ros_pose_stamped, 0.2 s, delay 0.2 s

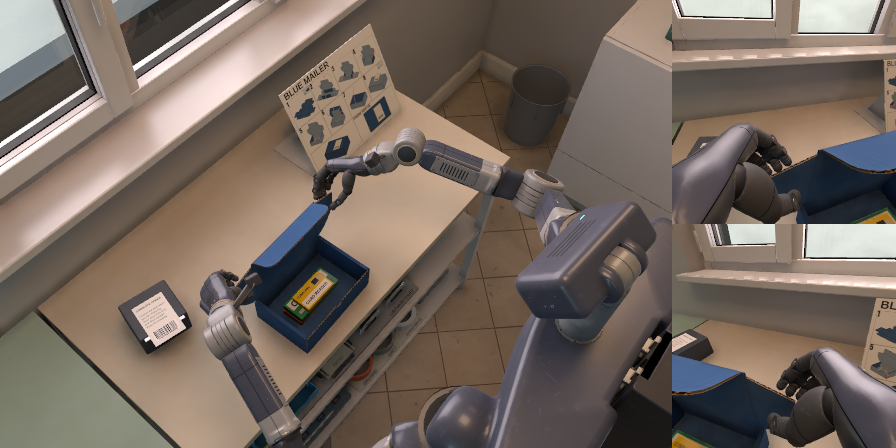R 640 -148 183, 3 62 -79, 100 2 5, 29, tips 15 25 125, 21 69 125, 4 69 125, -12 70 121, -27 71 109. L 633 148 184, 5 -62 -79, -100 -2 -5, 30, tips 15 -24 124, 21 -69 126, 4 -70 125, -13 -70 121, -28 -72 109. Base. Camera 34 567 1458, 35 -44 -83, -77 -63 1
right_pose: {position: {x: 0.6399, y: -0.1477, z: 0.1829}, orientation: {x: -0.655, y: -0.681, z: -0.246, w: 0.216}}
right_gripper: {position: 0.0291}
right_thumb: {thumb_x: 0.0149, thumb_y: 0.0248, thumb_z: 0.1245}
right_index: {index_x: 0.0208, index_y: 0.0691, index_z: 0.1253}
right_middle: {middle_x: 0.0039, middle_y: 0.0688, middle_z: 0.1251}
right_ring: {ring_x: -0.0124, ring_y: 0.0695, ring_z: 0.1215}
right_little: {little_x: -0.0273, little_y: 0.0714, little_z: 0.1095}
left_pose: {position: {x: 0.6332, y: 0.1475, z: 0.1836}, orientation: {x: 0.669, y: -0.668, z: 0.248, w: 0.212}}
left_gripper: {position: 0.0303}
left_thumb: {thumb_x: 0.0149, thumb_y: -0.0240, thumb_z: 0.1242}
left_index: {index_x: 0.0209, index_y: -0.0691, index_z: 0.1256}
left_middle: {middle_x: 0.0038, middle_y: -0.0696, middle_z: 0.1251}
left_ring: {ring_x: -0.0128, ring_y: -0.0697, ring_z: 0.1213}
left_little: {little_x: -0.0278, little_y: -0.0720, little_z: 0.1092}
base: {forward: 0.0000, left: 0.0000, turn_left: 0.000}

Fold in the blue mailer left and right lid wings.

right_pose: {position: {x: 0.6399, y: -0.1476, z: 0.1829}, orientation: {x: -0.655, y: -0.681, z: -0.246, w: 0.216}}
right_gripper: {position: 0.0146}
right_thumb: {thumb_x: 0.0152, thumb_y: 0.0314, thumb_z: 0.1245}
right_index: {index_x: 0.0208, index_y: 0.0609, index_z: 0.1253}
right_middle: {middle_x: 0.0039, middle_y: 0.0609, middle_z: 0.1251}
right_ring: {ring_x: -0.0124, ring_y: 0.0613, ring_z: 0.1215}
right_little: {little_x: -0.0272, little_y: 0.0640, little_z: 0.1095}
left_gripper: {position: 0.0155}
left_thumb: {thumb_x: 0.0150, thumb_y: -0.0308, thumb_z: 0.1242}
left_index: {index_x: 0.0209, index_y: -0.0592, index_z: 0.1256}
left_middle: {middle_x: 0.0038, middle_y: -0.0617, middle_z: 0.1251}
left_ring: {ring_x: -0.0127, ring_y: -0.0618, ring_z: 0.1213}
left_little: {little_x: -0.0279, little_y: -0.0639, little_z: 0.1092}
